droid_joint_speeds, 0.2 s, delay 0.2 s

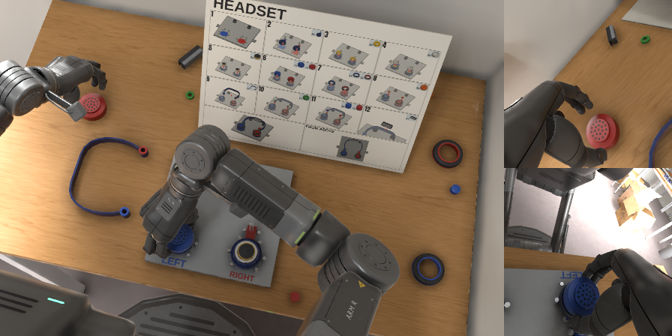R joints 47 18 -68 97 84 -92 -78, 286 3 45, 0 -2 -100, -85 53 -1, 53, tips 14 11 124, 24 80 125, 6 78 126, -10 40 66, -22 39 60. L joints 29 39 -32 96 38 -64 15, 521 250 47, 0 0 -100, -97 26 0, 61, tips 15 -9 125, 24 -85 126, 6 -84 126, -10 -40 66, -21 -39 60. Torso joints 302. Base. Camera 55 -177 1083, 35 7 -93, 21 -98 1

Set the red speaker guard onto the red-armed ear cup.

[-0.50, 0.32, 0.25, 0.66, -0.97, 0.66, 1.72, 0.63, 0.001, 0.018, -0.005, 0.001, -0.015, -0.002, 0.000, -0.018, -0.004, 0.000, 0.000, -0.005, 0.002, 0.000, -0.009, 0.00, 0.00, 0.00, 0.00, 0.00, 0.01, 0.00, 0.36, 0.000, 0.000, 0.000, 0.000, 0.000, 0.000, 0.000, 0.000, 0.000, 0.000, 0.000, 0.000, 0.000, 0.000, 0.000, 0.001, 0.000, 0.000, 0.00]
